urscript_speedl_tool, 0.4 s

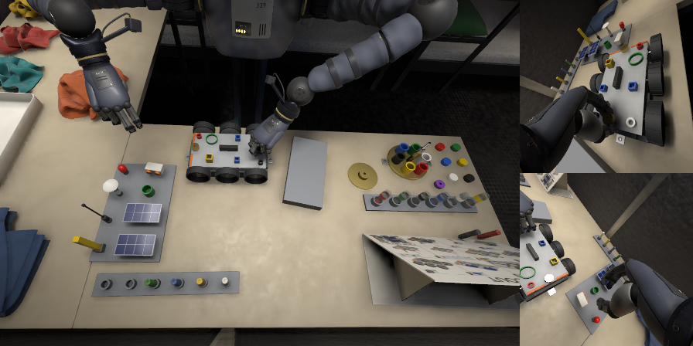R -284 501 400, 0 100 0, 43 0 -90, 25, tips 15 27 124, 24 67 125, 6 67 125, -10 40 66, -21 39 59. L 48 665 437, 1 100 0, 79 -1 61, 18, tips 15 -31 124, 24 -63 125, 6 -65 125, -10 -43 56, -22 -42 51. Base. Camera 744, 6 89 46, 100 -6 0

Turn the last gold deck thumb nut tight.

speedl(in_tool([0.000, 0.000, 0.000, 0.00, 0.00, 0.00]), a=5) # right
rq_move(189) # right
set_thumb([0.000, 0.000, 0.000]) # right
set_index([0.000, 0.000, 0.000]) # right
set_middle([0.000, 0.000, 0.000]) # right
set_ring([0.000, 0.000, 0.000]) # right
set_little([0.000, 0.000, 0.000]) # right
speedl(in_tool([-0.004, -0.001, -0.002, 0.02, 0.00, 0.20]), a=5) # left
rq_move(245) # left
set_thumb([0.000, 0.000, 0.000]) # left
set_index([0.000, 0.000, 0.000]) # left
set_middle([0.000, 0.000, 0.000]) # left
set_ring([0.000, 0.000, 0.000]) # left
set_little([0.000, 0.000, 0.000]) # left
set_base([0.000, 0.000, 0.000])
